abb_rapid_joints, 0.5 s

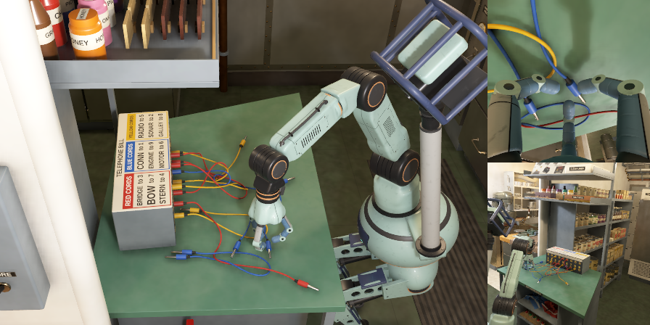R joints -39 12 85 -2 68 -84, 412 329 15, -1 14 -99, -54 84 12, 28, tips 0 -22 133, 19 11 133, -19 11 133. Torso joints 47. Base. Camera 521 1277 1112, -4 -76 -65, -100 3 2
MoveAbsJ [-39.3,12.3,84.6,-2.3,67.9,-83.5], vmax, fine, tool0;
g_MoveTo 28.3;
Set_thumb [0.0,-22.2,132.5];
Set_index [19.2,10.9,132.7];
Set_middle [-19.1,11.3,132.7];
Set_torso [47.1];
Set_base [0.0,0.0,0.0];

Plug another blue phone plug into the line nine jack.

MoveAbsJ [-39.0,12.9,86.5,-2.3,65.4,-83.4], vmax, fine, tool0;
g_MoveTo 26.2;
Set_thumb [0.0,-20.4,132.5];
Set_index [16.7,9.8,132.8];
Set_middle [-17.0,9.8,132.7];
